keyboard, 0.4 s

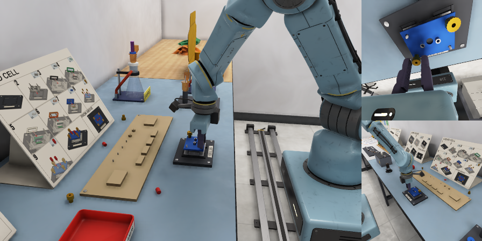R 66 399 780, -1 100 0, 26 0 97, 21. Base. Camera 459, 0 40 92, 100 -1 0

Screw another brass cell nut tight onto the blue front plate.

> a7 s1 q48
